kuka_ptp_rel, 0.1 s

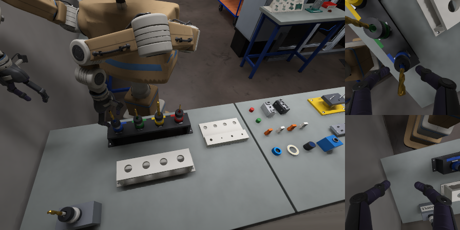R joints 136 16 -124 89 -73 43 54, 418 -211 291, 0 0 -100, -21 98 0, 50, tips 0 -34 146, 0 33 147. L joints 119 -3 -110 94 -67 27 2, 353 46 181, -1 0 -100, 100 -9 -1, 53, tips 0 35 146, 0 -34 146. Torso joints 548. Base. Camera 652 395 738, -57 -15 -81, -28 96 2

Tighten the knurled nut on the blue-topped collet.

R: GRIP(50.2)
L: PTP_REL {A1 -0.56, A2 -0.05, A3 0.53, A4 -0.04, A5 -0.76, A6 -0.66, A7 3.97}
L: GRIP(53.1)
